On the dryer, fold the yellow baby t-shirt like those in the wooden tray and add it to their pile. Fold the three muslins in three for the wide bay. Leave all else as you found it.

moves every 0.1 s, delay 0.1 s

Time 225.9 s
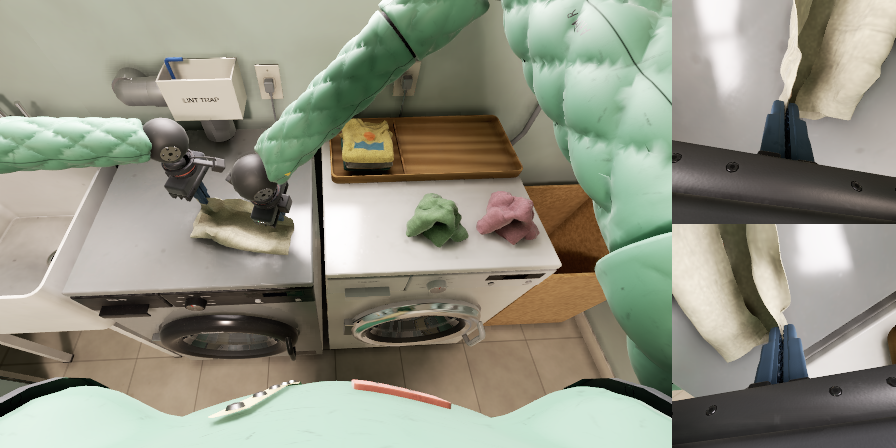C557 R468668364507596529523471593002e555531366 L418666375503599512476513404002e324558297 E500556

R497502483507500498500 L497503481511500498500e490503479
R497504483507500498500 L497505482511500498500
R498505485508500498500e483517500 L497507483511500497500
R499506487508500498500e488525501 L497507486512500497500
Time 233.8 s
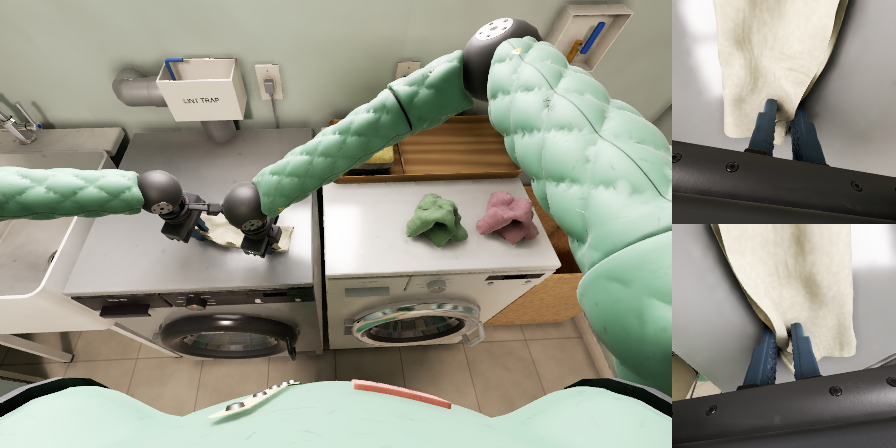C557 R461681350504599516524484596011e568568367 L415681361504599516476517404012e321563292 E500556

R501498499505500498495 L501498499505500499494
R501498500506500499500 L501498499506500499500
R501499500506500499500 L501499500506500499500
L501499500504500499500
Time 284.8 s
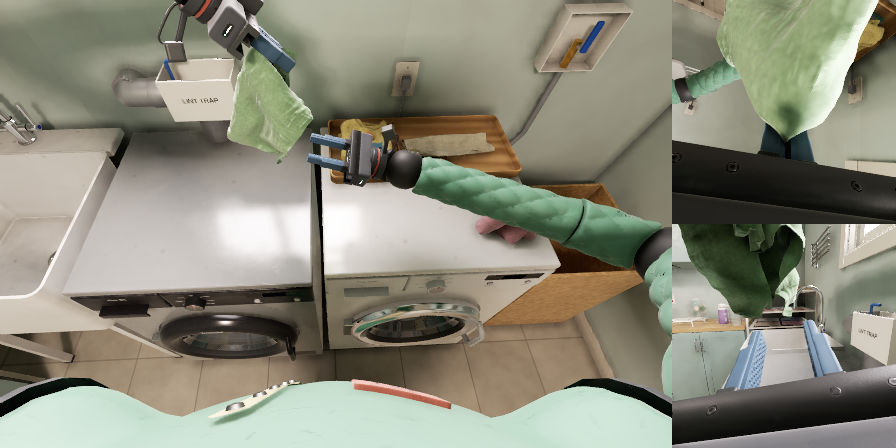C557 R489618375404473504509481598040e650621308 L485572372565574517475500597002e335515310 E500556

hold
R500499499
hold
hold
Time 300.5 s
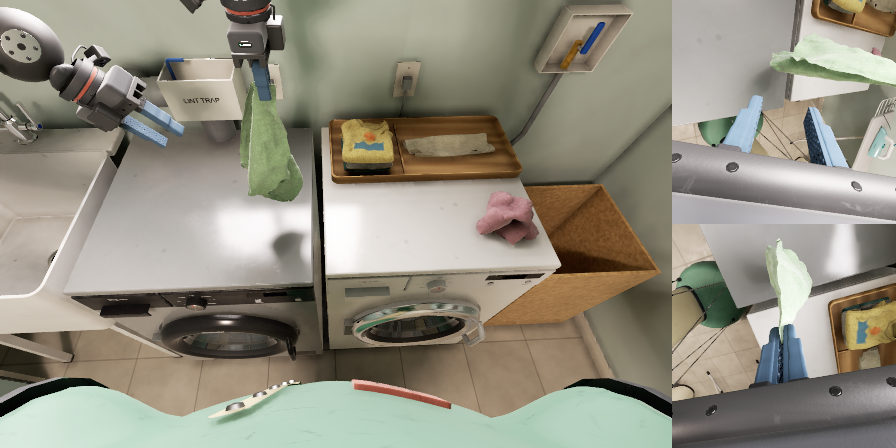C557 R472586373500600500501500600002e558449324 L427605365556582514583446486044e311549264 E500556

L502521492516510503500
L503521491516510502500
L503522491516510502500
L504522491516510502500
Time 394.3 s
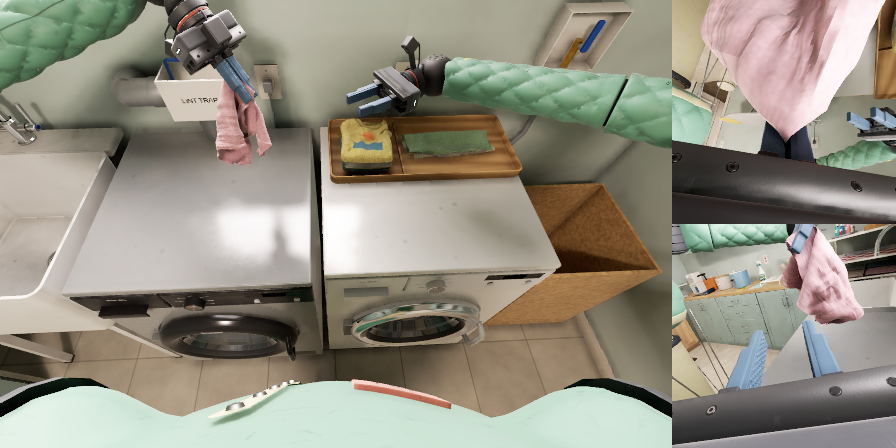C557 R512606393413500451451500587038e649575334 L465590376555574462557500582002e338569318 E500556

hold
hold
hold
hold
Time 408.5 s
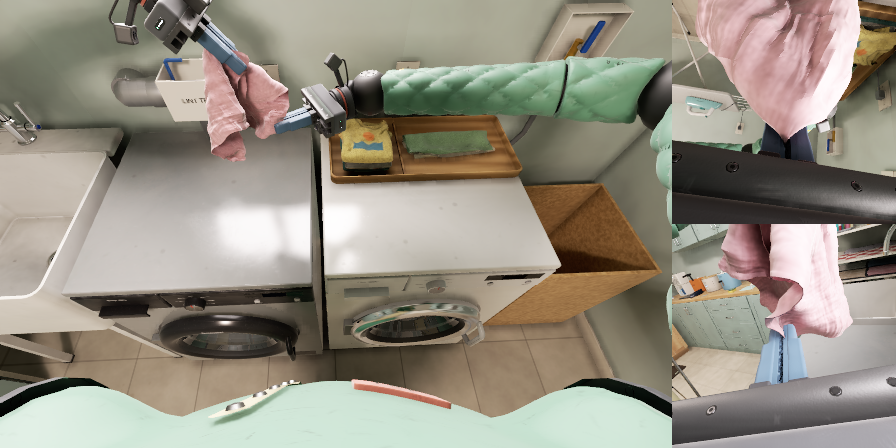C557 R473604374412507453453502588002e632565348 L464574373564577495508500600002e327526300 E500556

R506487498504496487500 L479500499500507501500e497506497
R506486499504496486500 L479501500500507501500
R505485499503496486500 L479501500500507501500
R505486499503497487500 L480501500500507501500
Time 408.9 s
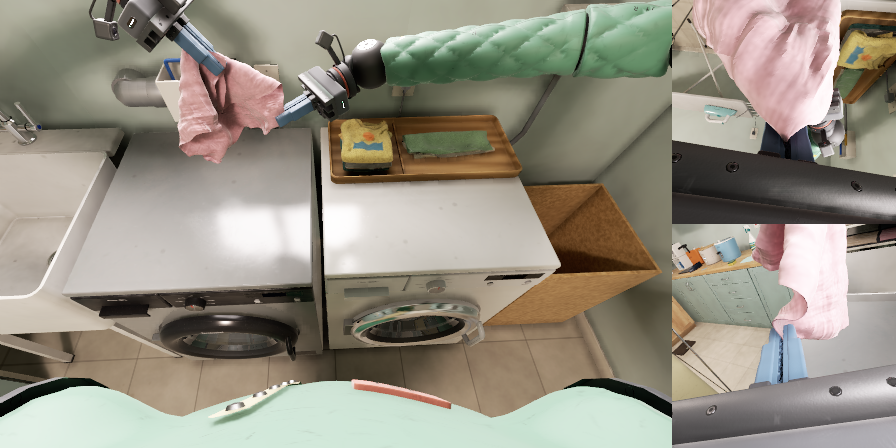C557 R475599375418526449449508586002e629546351 L454575374562577489518500598002e324528297 E500556

R506486499503497487500 L481500499500507501500
R506485499504496487500e481457505 L483499499500507501500
R506485499504496486500 L484499498500507501500
R505488498504496486500 L486499498500507501500
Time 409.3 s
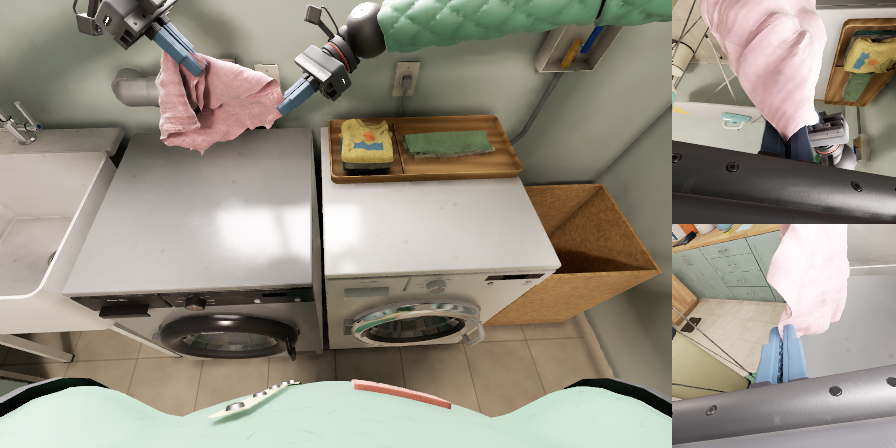C557 R477594374426541447447513584002e627532351 L447575374560578483527500596002e323530295 E500556

R504489498503497486500 L488499498500507501538
R503491499502498486500 L490499498500505501500
R503492499501500485500e472464502 L492498499500502501540
R503493498501501483500 L493497499500500501539
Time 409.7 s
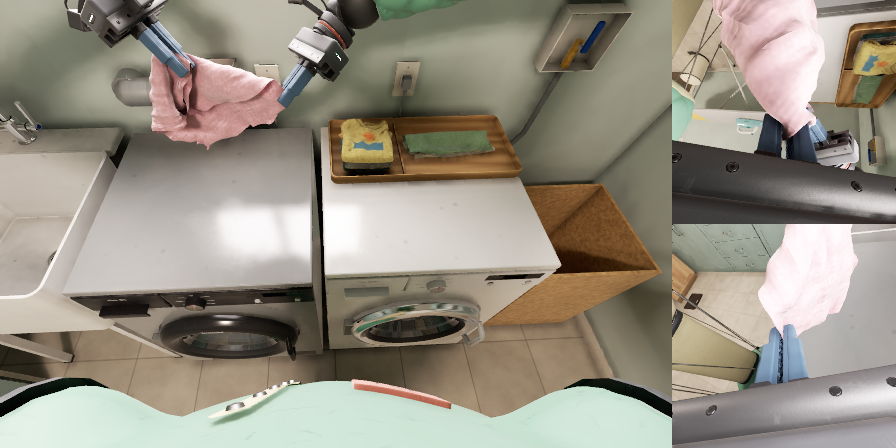C557 R478590375439558447449522583002e617510350 L441575374558578478535500594028e322531293 E500556

R501492497502501483500 L494497499500500501522
R501493497502501483500 L494497499
R501494497501501484500 L494496499501500500500e501497501
R501496498501501484500e462471499 L494498499505504499500e500499500
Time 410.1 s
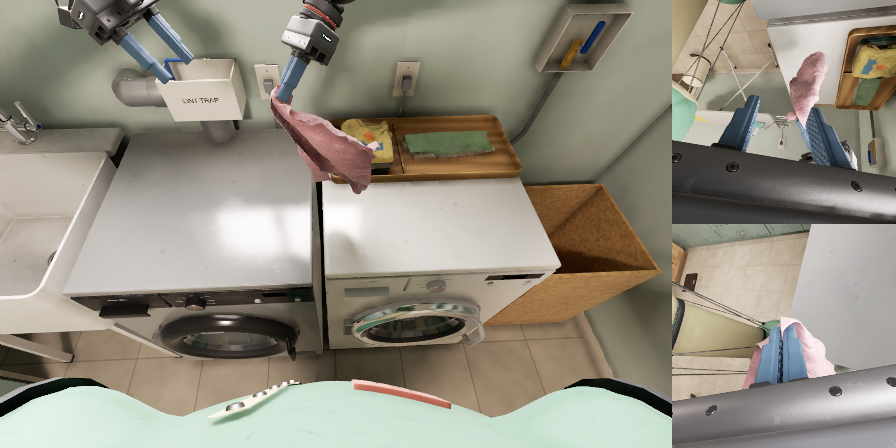C557 R478588374452571449456531584002e609497349 L439575374557579478535501594050e322532292 E500556

R501496497501501485500e461474499 L494500499509508499500
R499496497501502487500 L494501498511511499500
R499497497500502490500 L494502497511511499500
R499496497500502492500 L494503497511511499500
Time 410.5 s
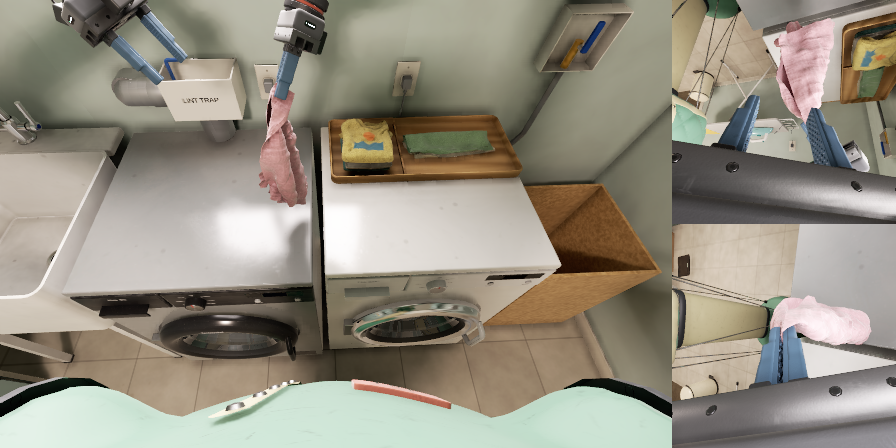C557 R478587373467580450466539585002e595482346 L436575374556581482547486587050e320532289 E500556

R498497497500503492500 L494504498511511499500
R497496497500503492500 L494505497511511499500
R496496496500503492500e480500505 L494507496511511499500
R496497496500503492500e483504506 L494508495511511499500
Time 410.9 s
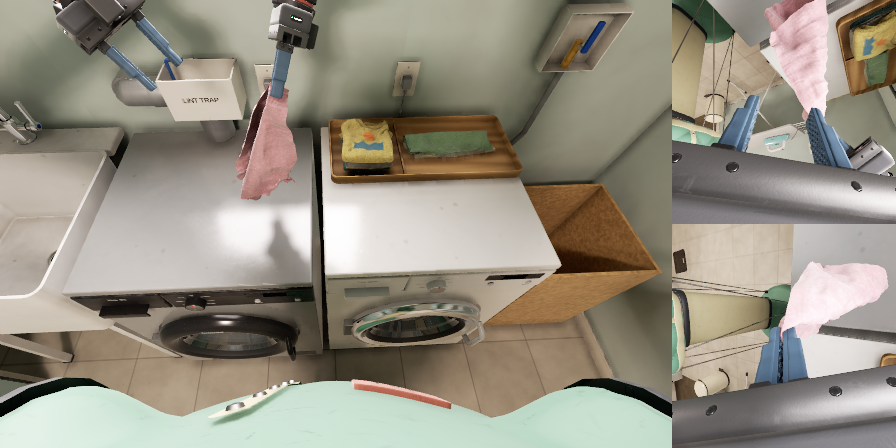C557 R476586373474583451474542587002e588478345 L432578373555582486560473575050e318535285 E500556

R497497496500503492500e483504506 L494508496511511499497
R497497496500502492500 L494508496511511498500
R496496496500503492500 L495508496511511498500
R496497496500503492500e478501503 L495510495511511499500
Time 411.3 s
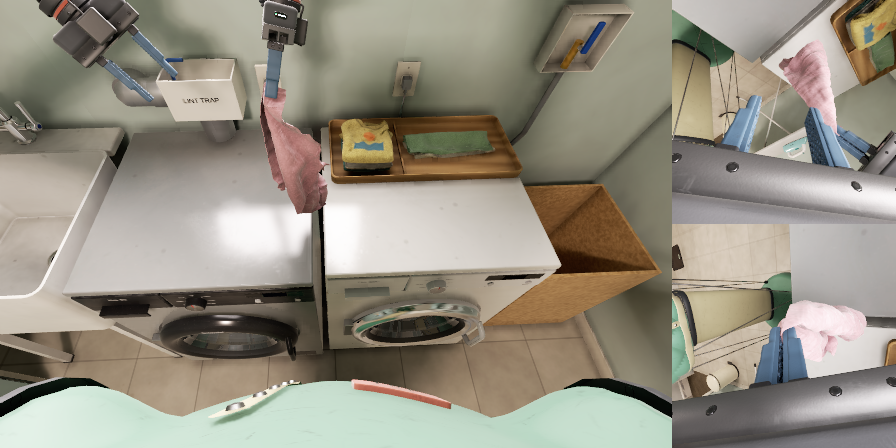C557 R474586372481586452481545587002e584477345 L430582372556582490569461561047e317537282 E500556

R497497496500503492500e481504505 L496509494511510499500
R498498496500503492500 L497509495511510499500
R498498497500502493500 L498509496511511499500
R499498497500502492500e479503504 L498511495511511499500
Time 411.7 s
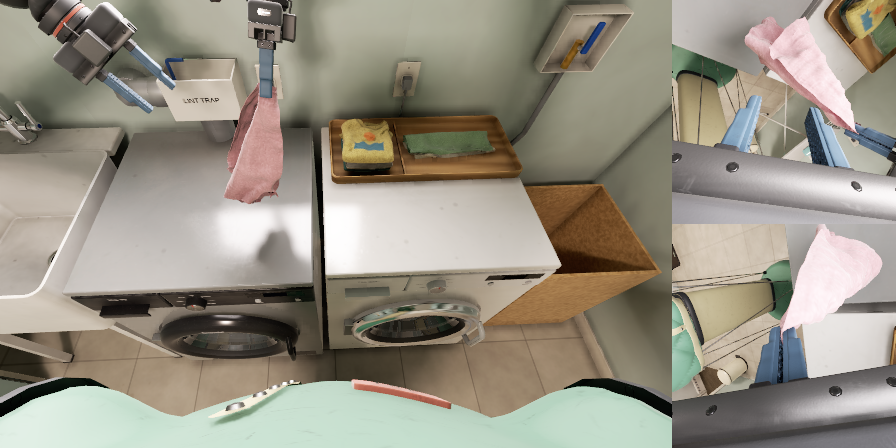C557 R472585371490587452491547588002e576473344 L428587370556583495577451541047e315541277 E500556

R500498497500503492500e483506505 L498510495511511499500
R501498497500503492500e485508506 L499510495511511499500
R501498498500503493500e486509507 L500510496512511499497
R501498499500502495500 L501510496513510500500
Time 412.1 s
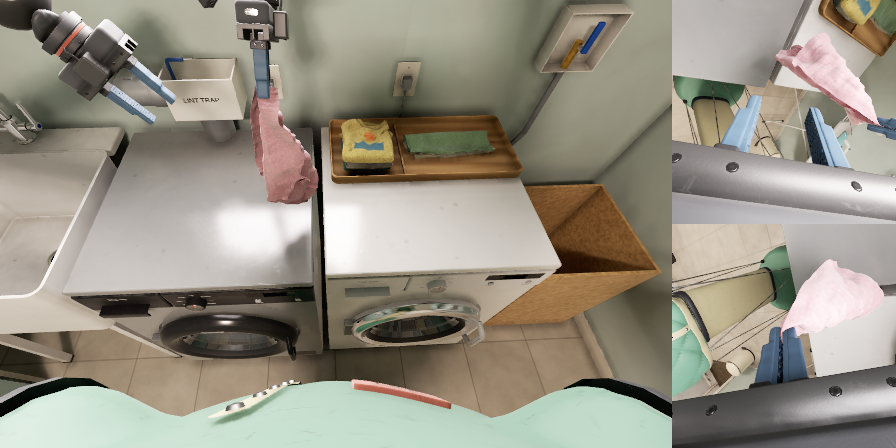C557 R472585370498588452500548588002e572473344 L427592369557582499581444519044e314543273 E500556

L502511497515510501500
L503514496516511501500
L504514496517511501497
L504516496517510502500
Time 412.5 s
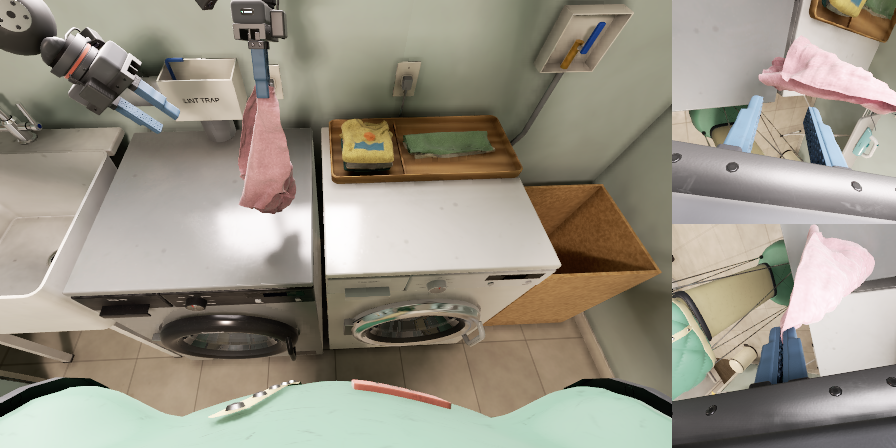C557 R472585370500588452501548588002e571473344 L427597368557582508582443497041e313545270 E500556

L504517496516510502500
L505518496516510501500
L505518496516510501497
L505518496516510502500
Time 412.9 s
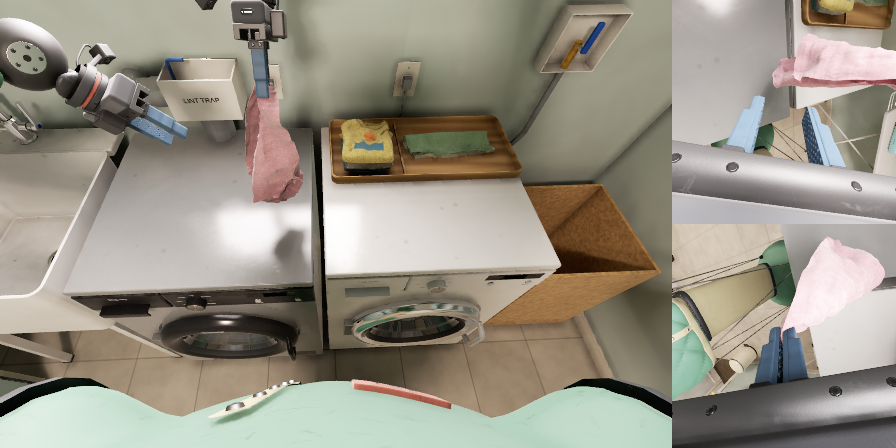C557 R472585370500588452501548588002e571473344 L429606367557579520581449469038e311549265 E500556

L506518496517511502500
L507518496517511501500
L506517496516510501500
L506516496516510502500e499502500
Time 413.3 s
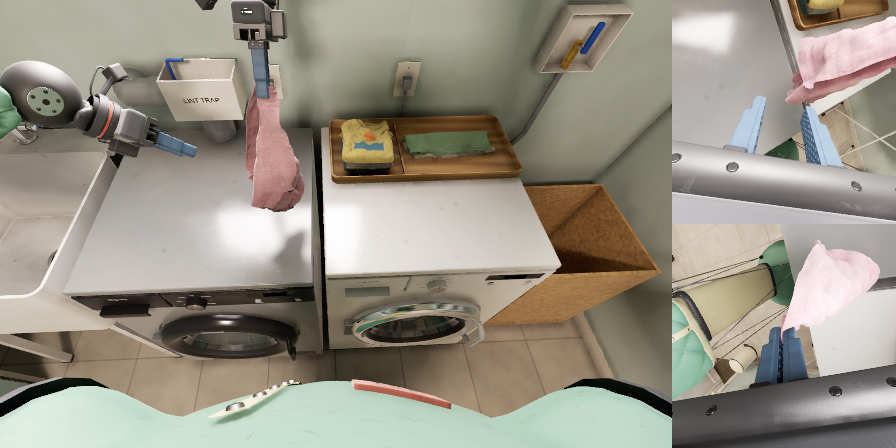C557 R472585371500588452501548588002e571473344 L431614366560575529575461446038e310551262 E500556

L506515496517510502496
L506513496517510501500
L505512496516510501495
L505509498516511502500
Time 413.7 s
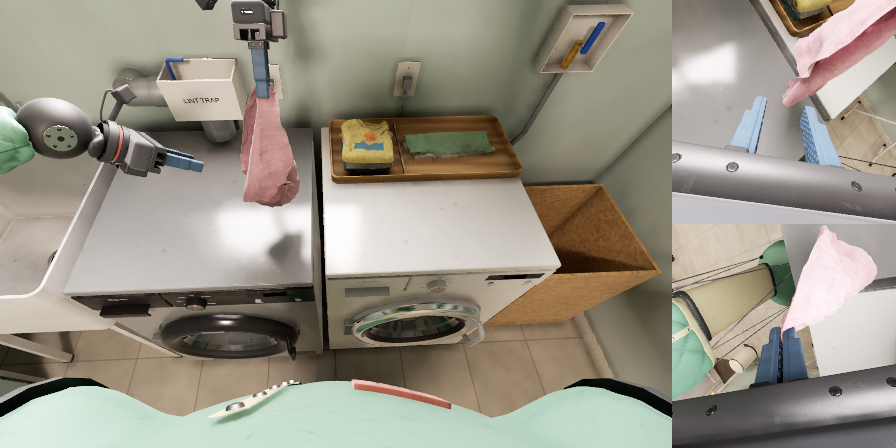C557 R472585371500588452501548588002e571473344 L433621365563568537566478428033e310553259 E500556

L505507498516511502500
L504504498516510501500
L503502498516509501500
L502499499510506501500
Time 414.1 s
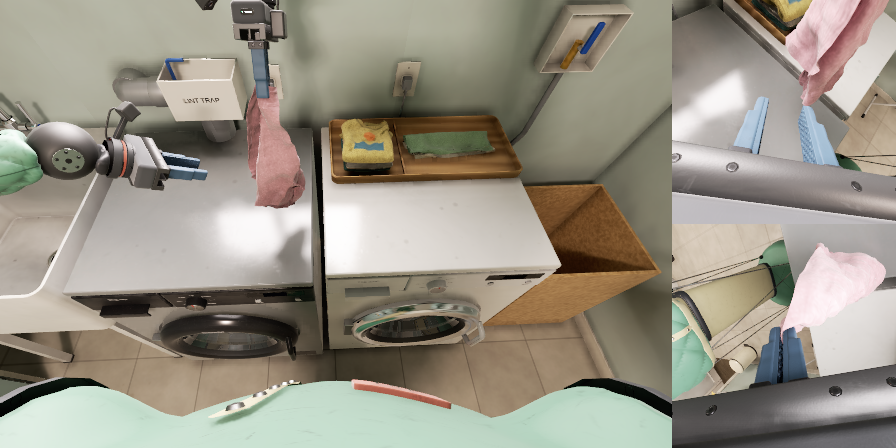C557 R472585371500588452501548588002e571473344 L434623365568560542555497416033e310554257 E500556

hold
hold
hold
hold
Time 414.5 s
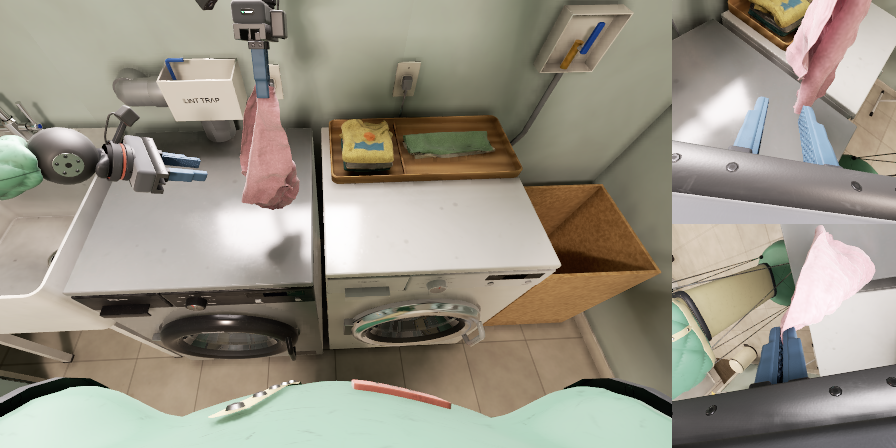C557 R472585371500588452501548588002e571473345 L434623365569559542553500415033e310554257 E500556

hold
L503498498
hold
hold
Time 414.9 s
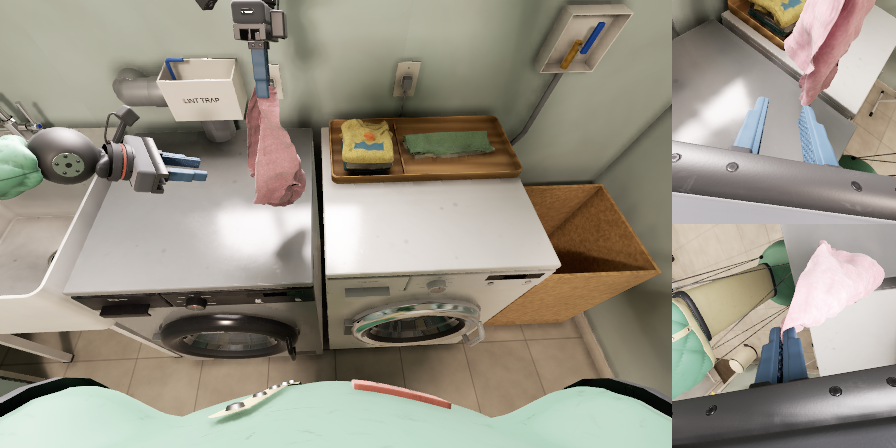C557 R472585371500588452501548588002e571473345 L434623365569559542553500415033e310554257 E500556

L502499499
hold
hold
hold
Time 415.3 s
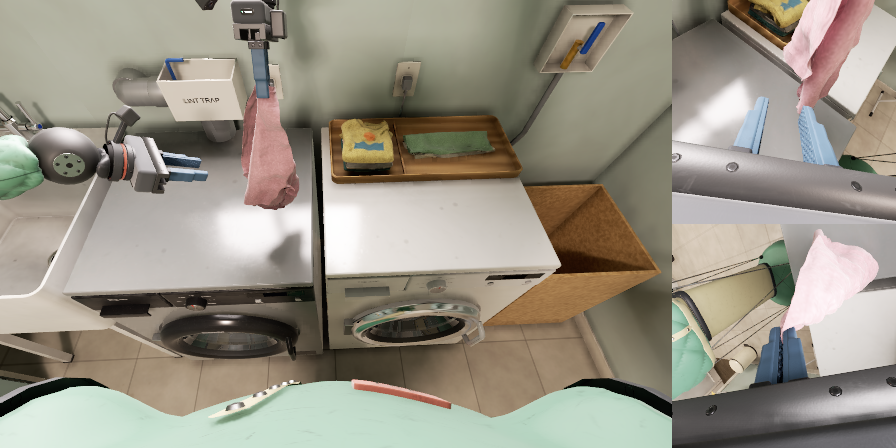C557 R472585371500588452501548588002e571473345 L434623365569559542553500415033e310554257 E500556

hold
hold
hold
hold
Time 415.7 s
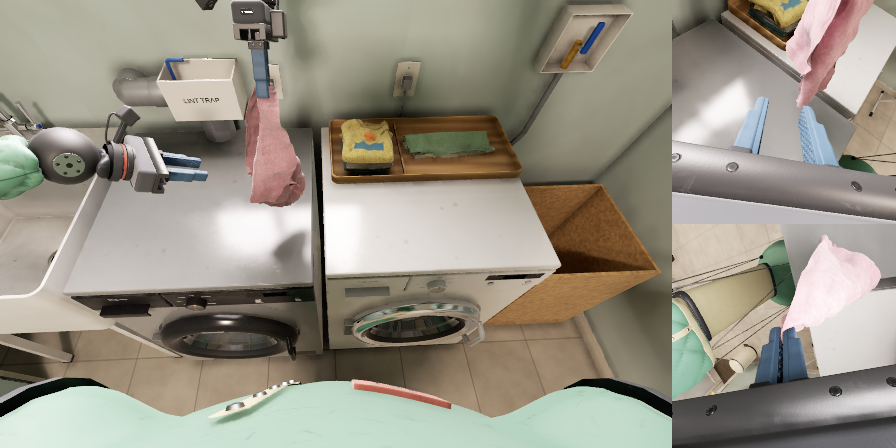C557 R472585371500588452501548588002e571473345 L434623365569559542553500415033e310554257 E500556

hold
hold
hold
hold
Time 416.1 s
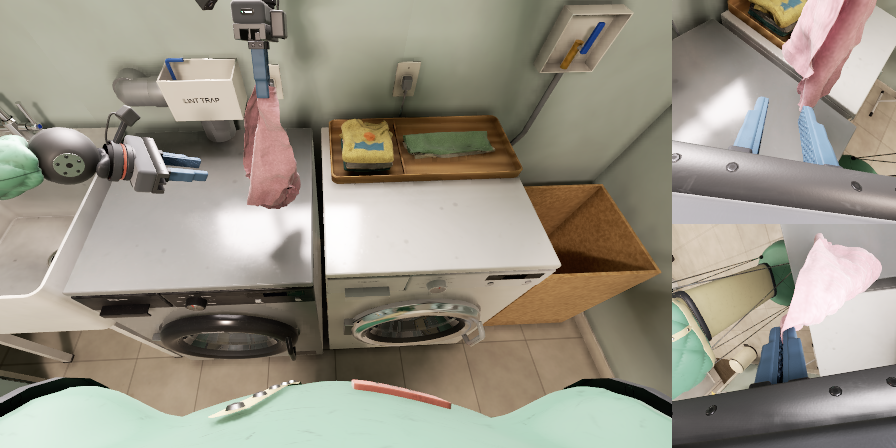C557 R472585371500588452501548588002e571473345 L434623365569559542553500415033e310554257 E500556

hold
hold
hold
hold
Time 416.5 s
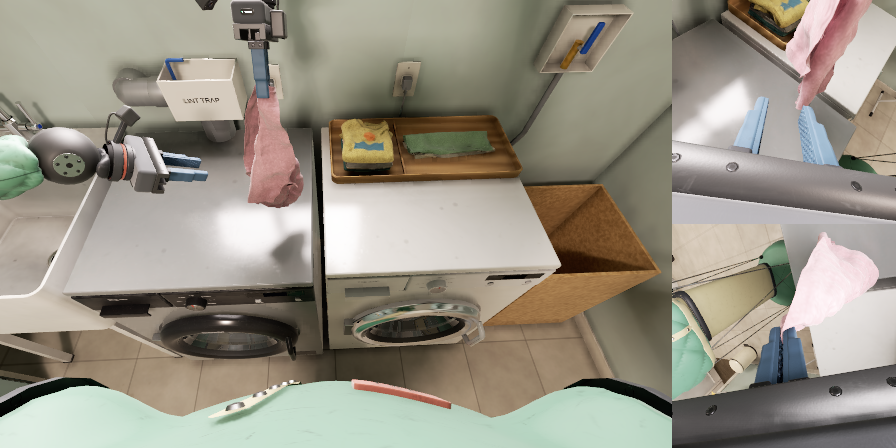C557 R472585371500588452501548588002e571473345 L434623365569559542553500415033e310554257 E500556

hold
hold
hold
hold
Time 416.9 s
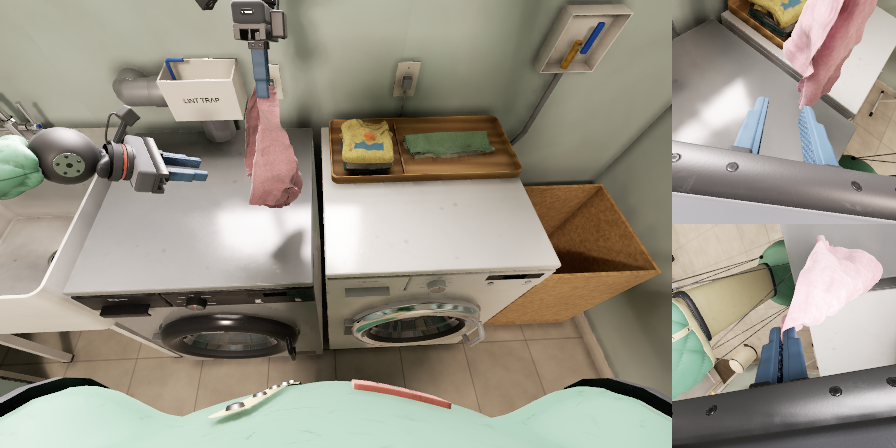C557 R472585371500588452501548588002e571473345 L434623365569559542553500415033e310554257 E500556

hold
hold
hold
hold
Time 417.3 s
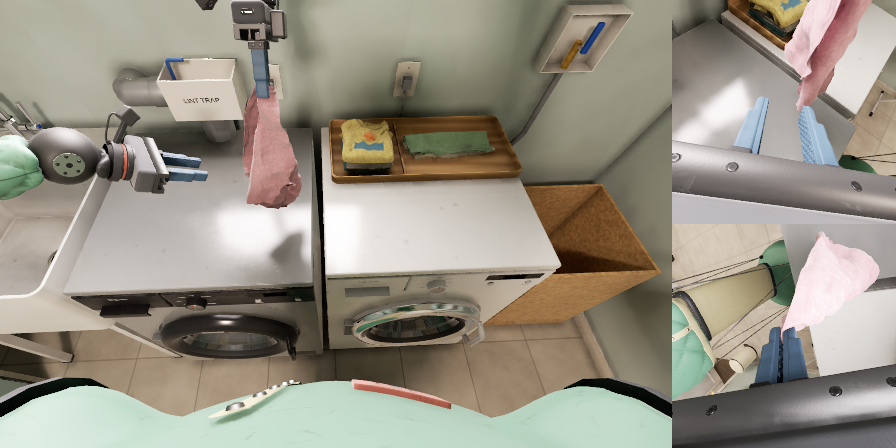C557 R472585371500588452501548588002e571473345 L434623365569559542553500415033e310554257 E500556

hold
hold
hold
hold
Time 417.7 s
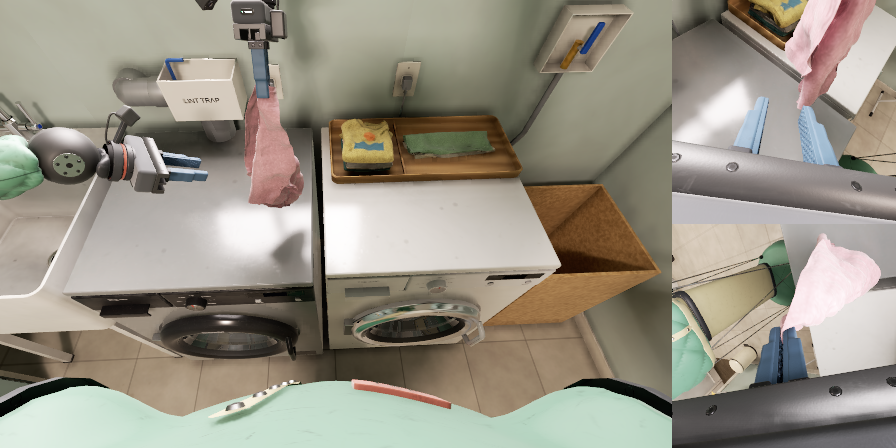C557 R472585371500588452501548588002e571473345 L434623365569559542553500415033e310554257 E500556

hold
hold
hold
hold
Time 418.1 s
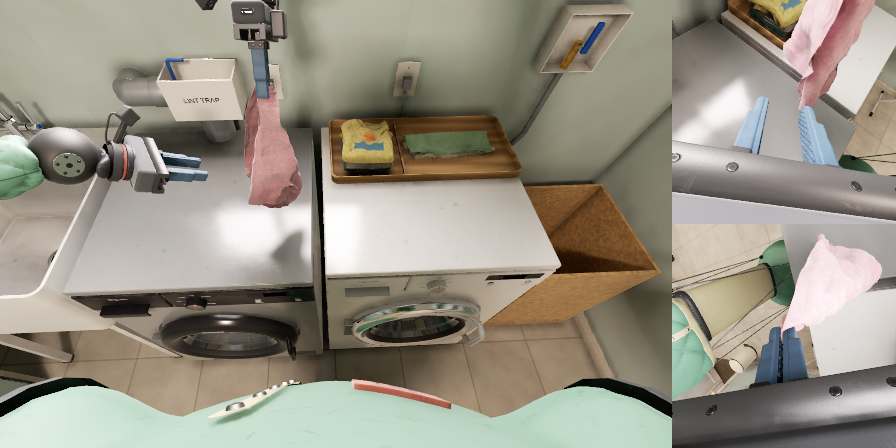C557 R472585371500588452501548588002e571473345 L434623365569559542553500415033e310554257 E500556

hold
hold
hold
hold
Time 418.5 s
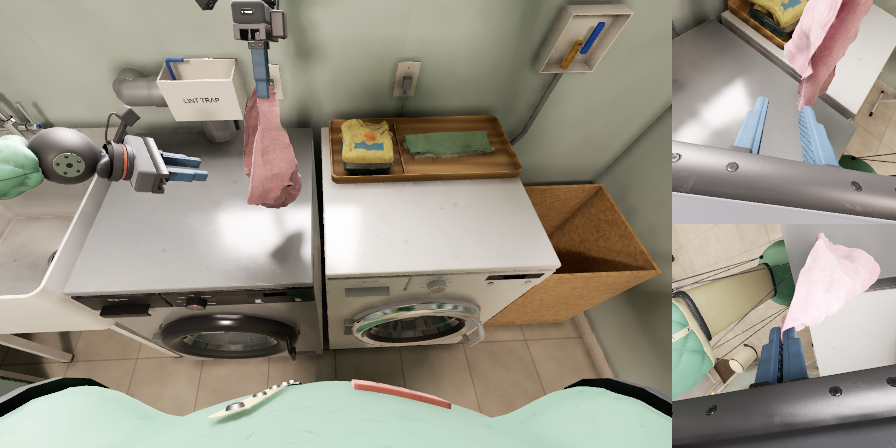C557 R472585371500588452501548588002e571473345 L434623365569559542553500415033e310554257 E500556

hold
hold
hold
hold
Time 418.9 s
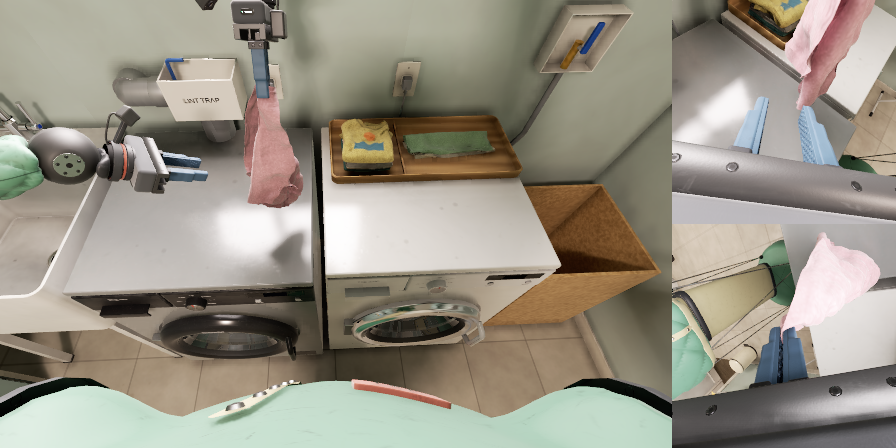C557 R472585371500588452501548588002e571473345 L434623365569559542553500415033e310554257 E500556

hold
L503498499501498500500
L504498499501496499500
L506497499501495499500
L508497498501494499500
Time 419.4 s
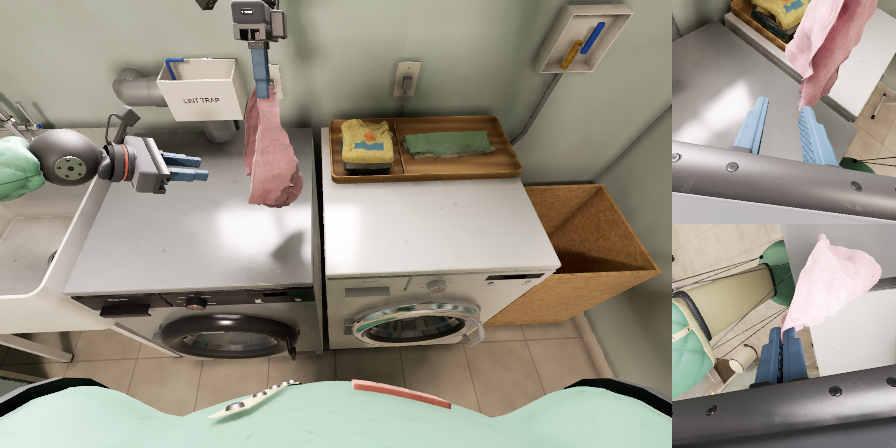C557 R472585371500588452501548588002e571473344 L434623365568558545556500417033e310554257 E500556

L510496498501494499500
L511496499501495499500
L512496499501495499500
L514496498501495499500
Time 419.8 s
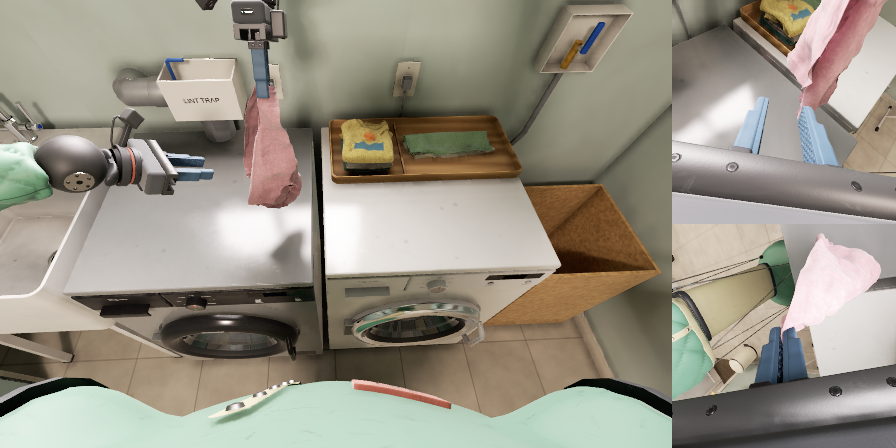C557 R472585371500588452501548588002e571473345 L438622365565556551562500422033e310555259 E500556

L514496498501495499500
L515496498501494499500
L515496497501494499500
L514496498501495499500e504503516
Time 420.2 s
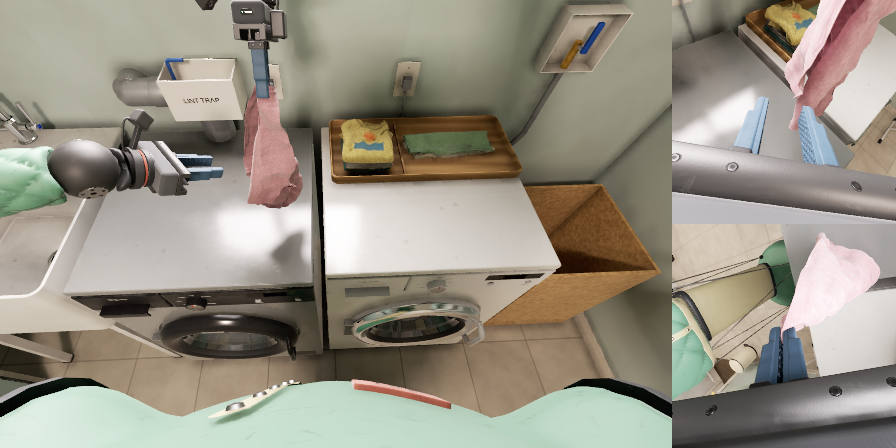C557 R472585371500588452501548588002e571473345 L442621365562555556567500426033e311557262 E500556

L514495498501495499500
L513495498501495499500
L512496498501494499500
L511496498501494499500
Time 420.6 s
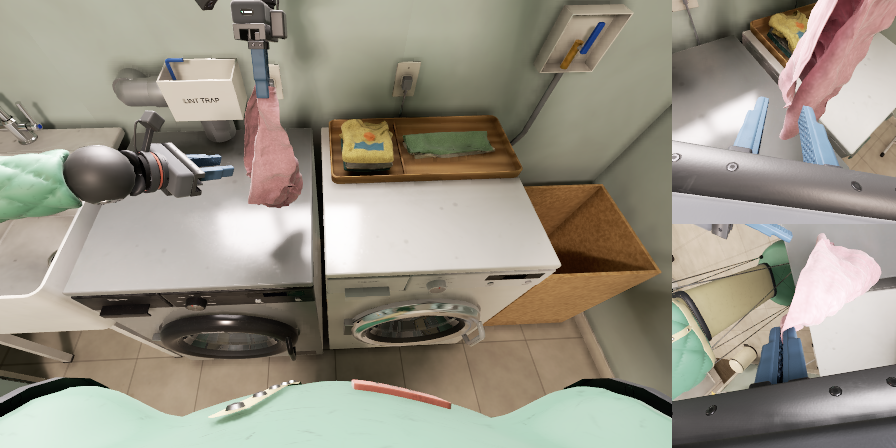C557 R472585371500588452501548588002e571473344 L448620365558553562573500432033e312560268 E500556

L510496499502495499500
L507497499502495499500
L505497499501495499500
L504497499501495499500
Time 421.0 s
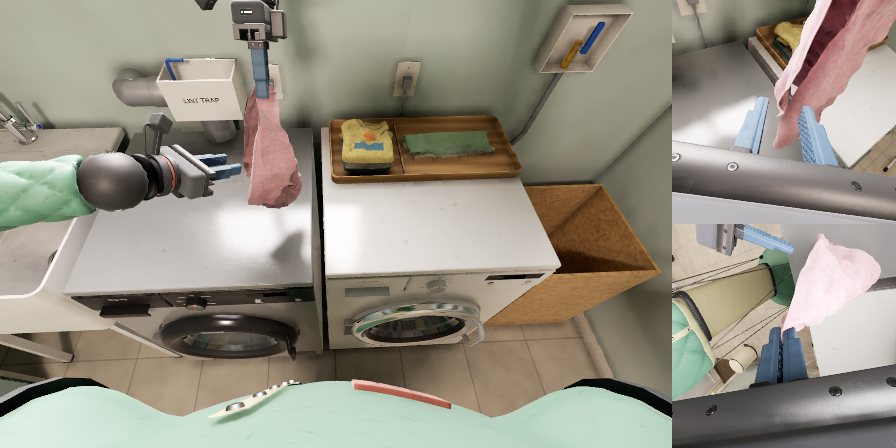C557 R472585371500588452501548588002e571473344 L451619364554551567578500437033e313562271 E500556

hold
hold
hold
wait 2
L501499499
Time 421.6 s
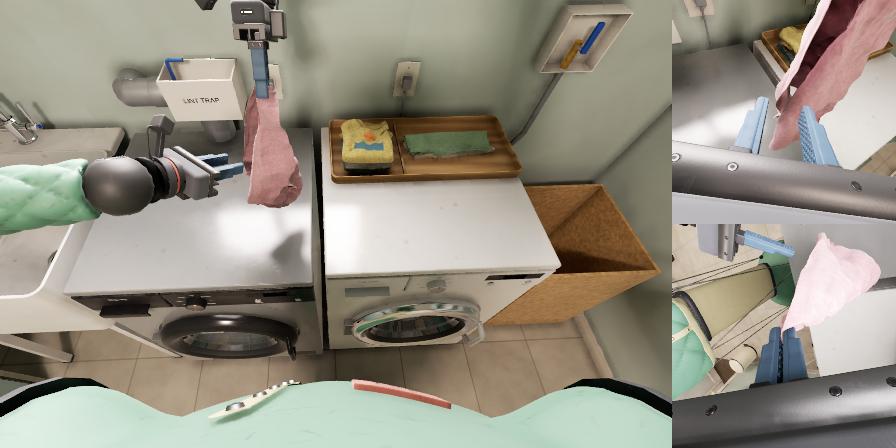C557 R472585371500588452501548588002e571473344 L451618365551550570581500441033e313563272 E500556

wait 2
L501499501
L501500504
L501501508
L501502510
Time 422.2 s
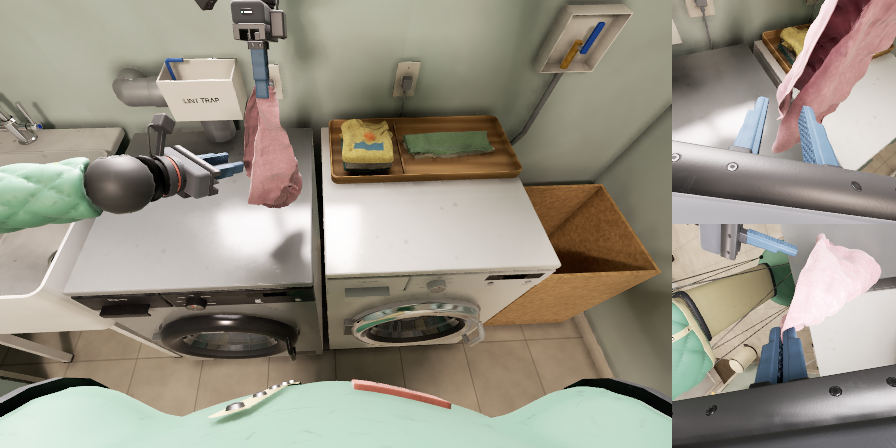C557 R472585371500588452501548588002e571473345 L451619366551550570581500441033e314563273 E500556

L501502511
L502503511
L503503509
L504503507
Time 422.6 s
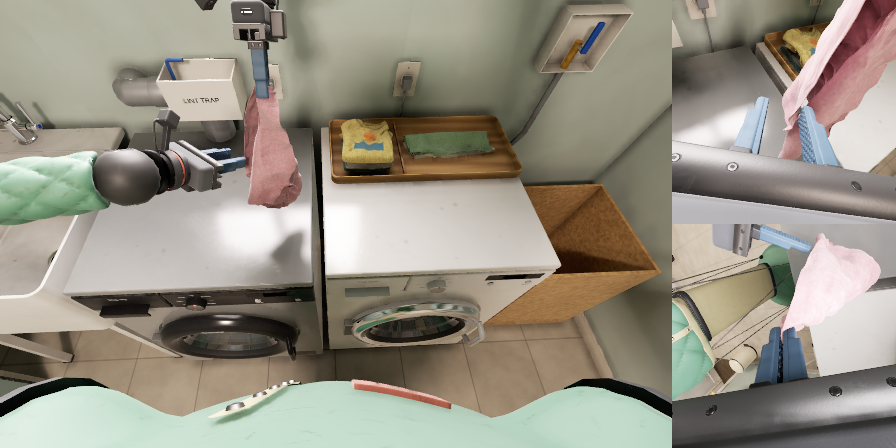C557 R472585371500588452501548588002e571473344 L452620371552550570581500441033e315564275 E500556

L505502506
L507502506
L508503505
L507504505
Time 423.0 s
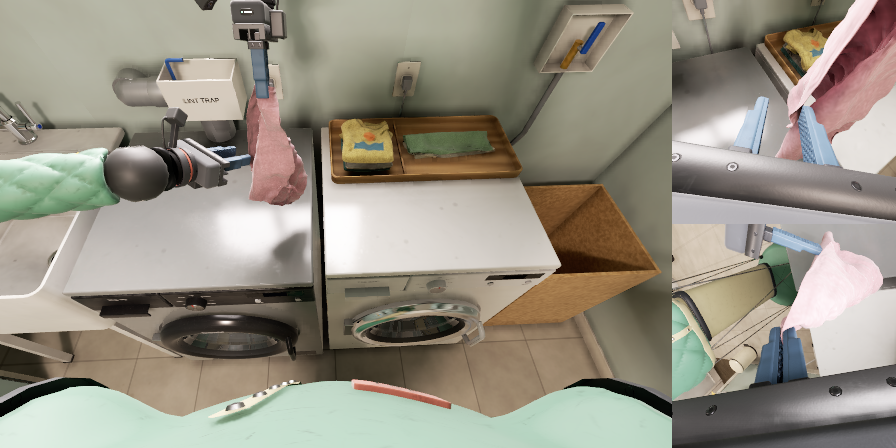C557 R472585370500588452501548588002e571473344 L454622374552550570581500441033e316566279 E500556

L505504503
L504504502
L503504500
L502504499
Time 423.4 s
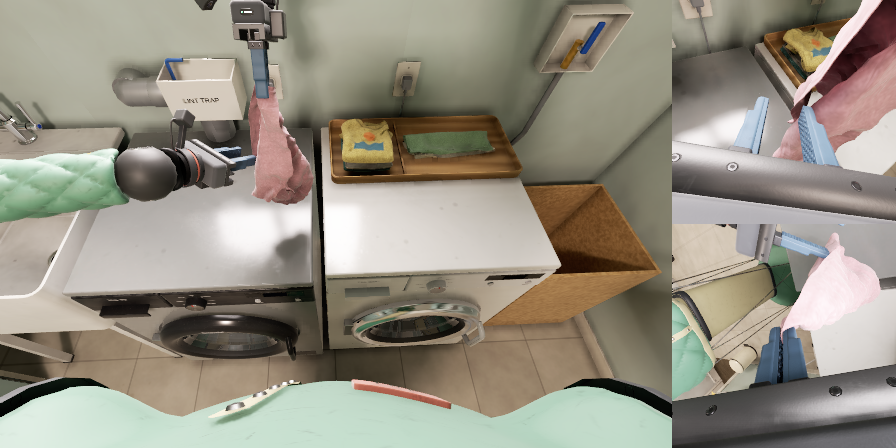C557 R472585370500588452501548588002e571473344 L455625376551550570581500441033e318568282 E500556

L501504498
L501505498
L501506498e502501504
L501506497
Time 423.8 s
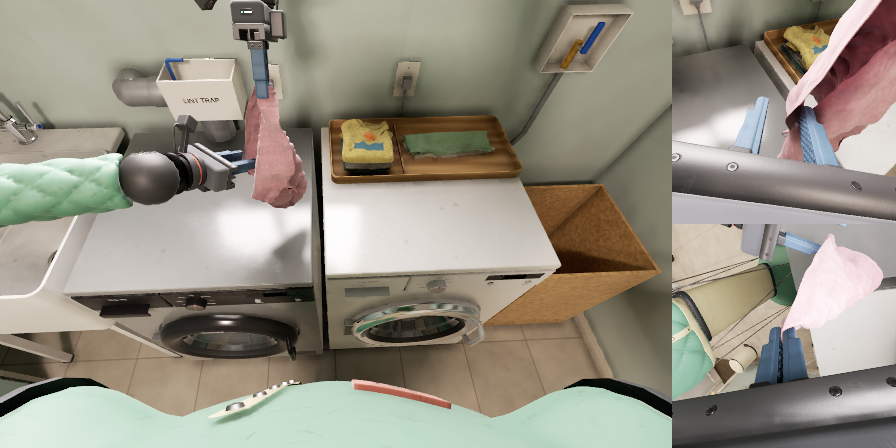C557 R472585370500588452501548588002e571473344 L455627376551550570581500441033e318569283 E500556

L500505498
L500506498
L500506498
L501507497
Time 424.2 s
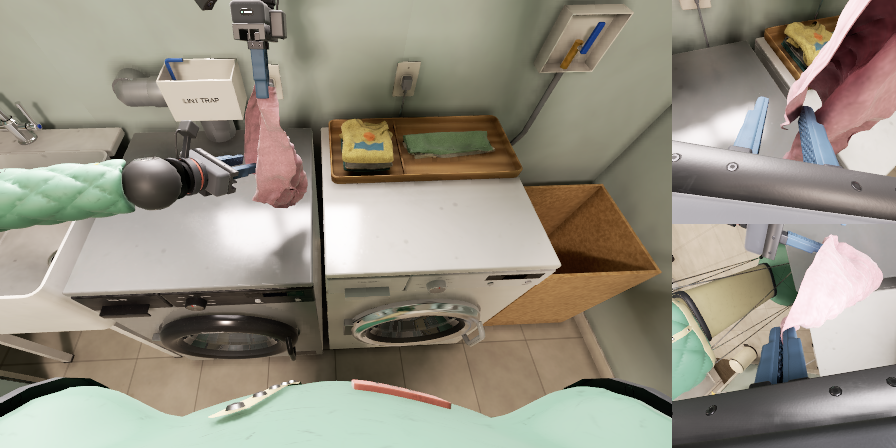C557 R472585370500588452501548588002e571473344 L455630375551550570581500441033e318570283 E500556

L501506498
L500507498
L500507498
L501505498
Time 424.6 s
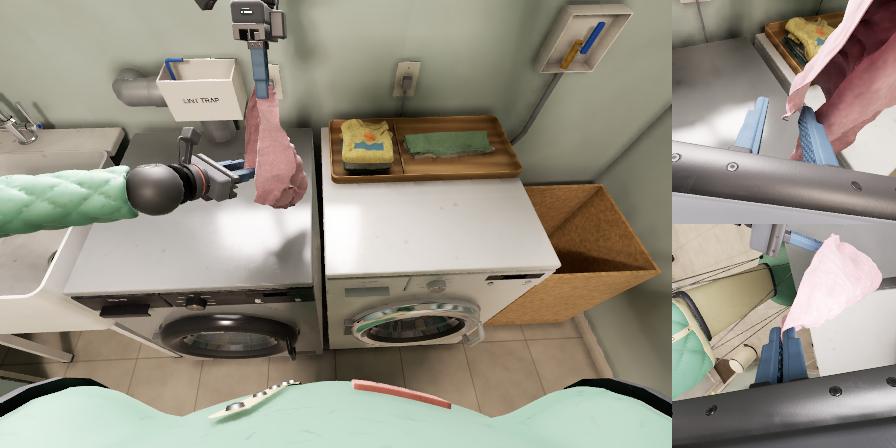C557 R472585370500588452501548588002e571473344 L454634375551550570581500441033e318572282 E500556

L501503498
L501502498
hold
hold
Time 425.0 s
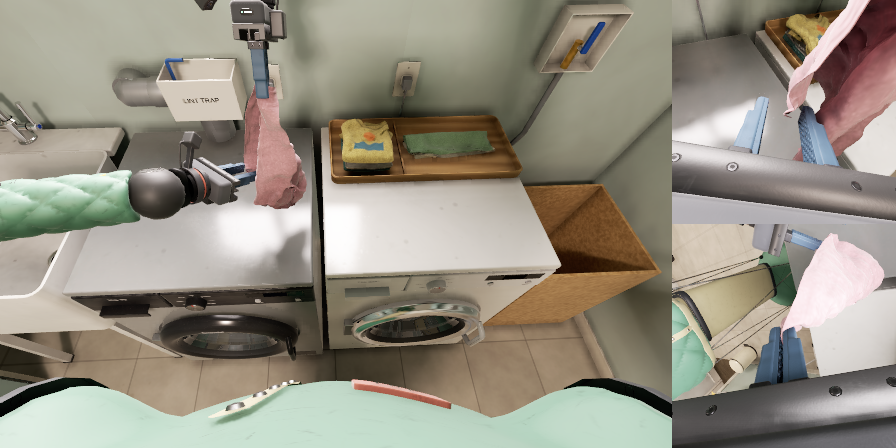C557 R472585370500588452501548588002e571473344 L454635374551550570581500441033e318573282 E500556

hold
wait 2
L503499498500500500487
L505499497500500500479
L506499497
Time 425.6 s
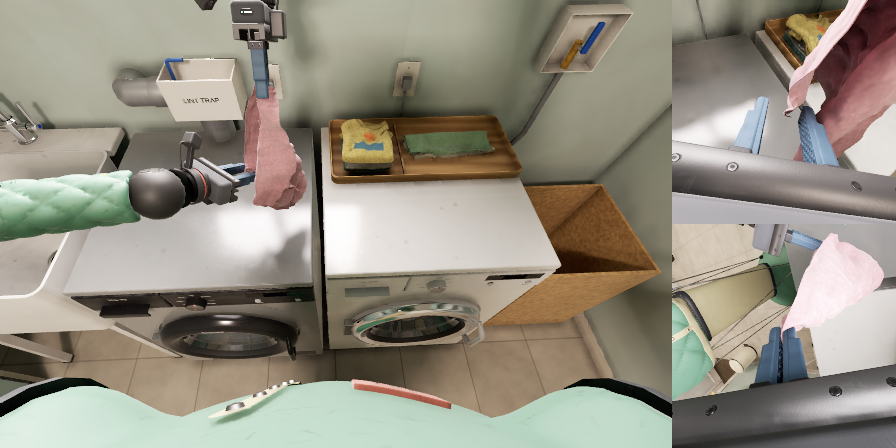C557 R472585370500588452501548588002e571473344 L455635374551550570581499441016e319573283 E500556

L505499497
L504499498
hold
hold
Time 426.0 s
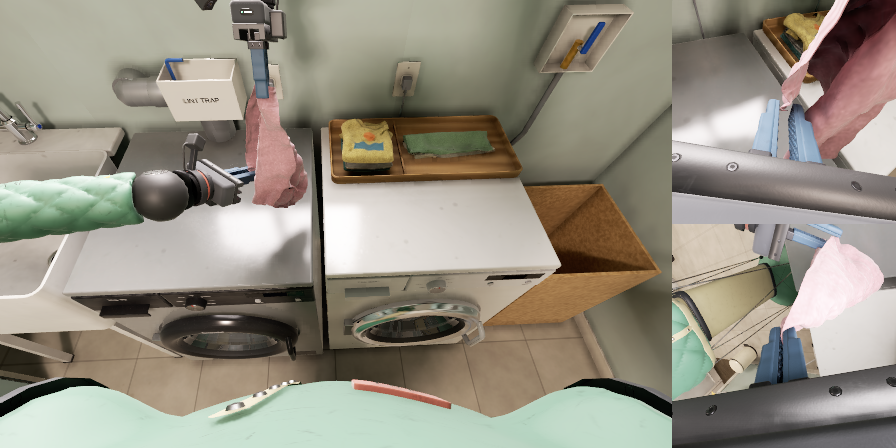C557 R472585370500588452501548588002e571473344 L456635374551550570581499441012e319574283 E500556

L501498499500500501494
L501498498500500501494
hold
L501499499500500500495
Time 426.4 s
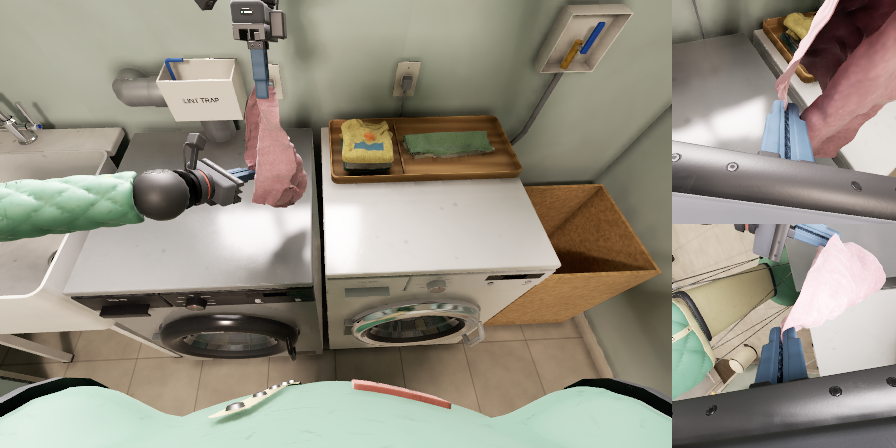C557 R472585370500588452501548588002e571473344 L456635374551550570581500441002e319574283 E500556

L501499499
hold
hold
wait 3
R502499499502500500500 L500499498499503503500
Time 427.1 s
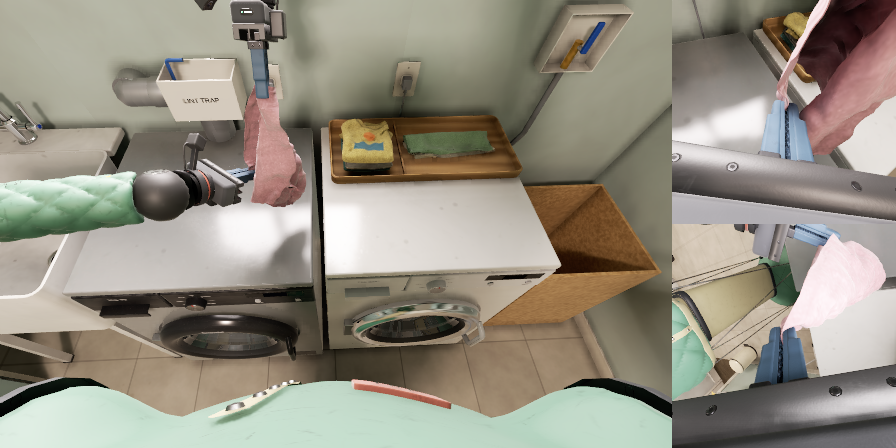C557 R472585370500588452501548588002e571473344 L456635374551550570581500441002e319574283 E500556

R502500499504500500500 L498498498497506507500
R501500499505500500500 L496497497495507509500
R501500500505500500500 L495495497495508509500
R501501500505500500500 L492494497495508508500
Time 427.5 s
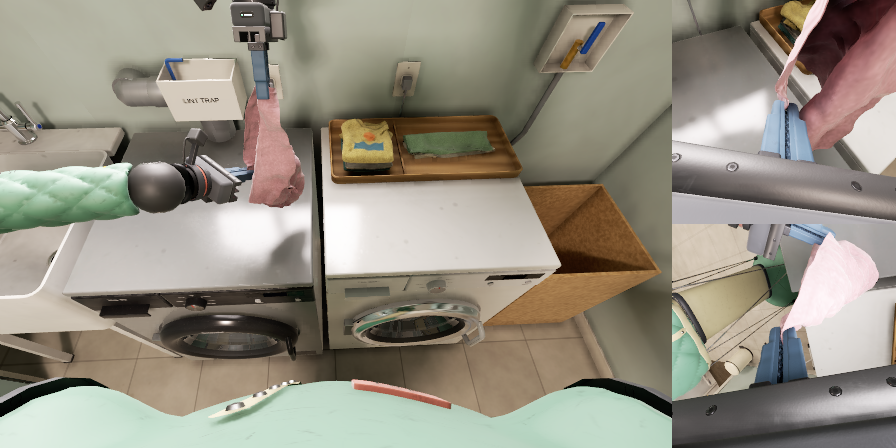C557 R472585371500590457501543590002e570471343 L455635373551558563576504435002e318566285 E500556

R502502499505500500500 L490493497496508508500e499473504
R502502499505500500500 L488491496496508509500e500474503
R501502500504500501500 L488490496495507509500
R501502500504500500500 L487490497495507509500
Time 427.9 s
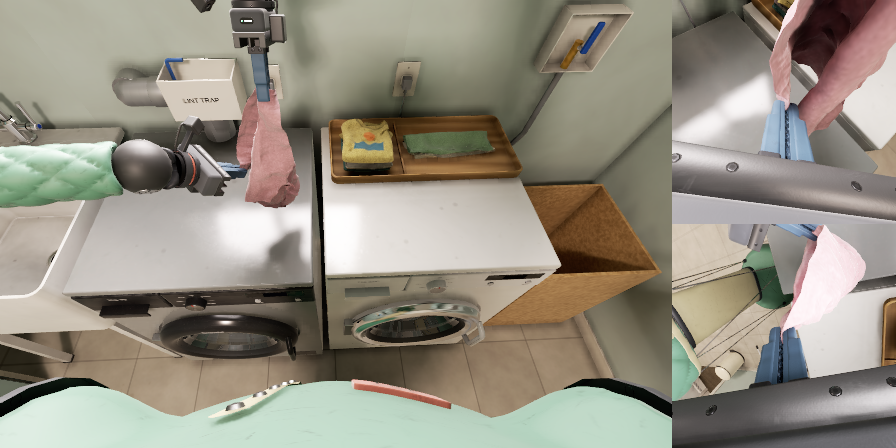C557 R472587371500593463501537593002e569468341 L450632372550568554567509426002e317556284 E500556

R502503499505501500500 L487490497496508509500
R502503499505501500500 L487489497496508509500
R501504499505500500500 L487489497495507509500
R501504500505500500500 L488488497495507509500
